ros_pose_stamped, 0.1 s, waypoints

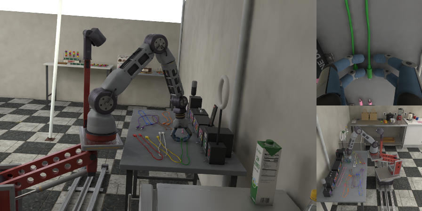R 791 88 800, 14 -2 -99, -92 37 -13, 19, tips 18 -18 131, 18 17 130, -18 17 131, -18 -17 131. Base. Camera 102 -1637 1420, 28 93 -21, 96 -28 7
pose: {position: {x: 0.7909, y: 0.0878, z: 0.7996}, orientation: {x: -0.560, y: 0.826, z: -0.047, w: 0.050}}
gripper: {position: 0.0185}
thumb: {thumb_x: 0.0184, thumb_y: -0.0177, thumb_z: 0.1306}
index: {index_x: 0.0184, index_y: 0.0168, index_z: 0.1300}
middle: {middle_x: -0.0184, middle_y: 0.0174, middle_z: 0.1308}
ring: {ring_x: -0.0184, ring_y: -0.0172, ring_z: 0.1306}
base: {forward: 0.0000, left: 0.0000, turn_left: 0.000}

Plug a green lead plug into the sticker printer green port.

pose: {position: {x: 0.7910, y: 0.0874, z: 0.7991}, orientation: {x: -0.559, y: 0.826, z: -0.045, w: 0.049}}
gripper: {position: 0.0190}
thumb: {thumb_x: 0.0184, thumb_y: -0.0152, thumb_z: 0.1306}
index: {index_x: 0.0184, index_y: 0.0158, index_z: 0.1309}
middle: {middle_x: -0.0184, middle_y: 0.0156, middle_z: 0.1309}
ring: {ring_x: -0.0184, ring_y: -0.0167, ring_z: 0.1309}
base: {forward: 0.0000, left: 0.0011, turn_left: 0.000}
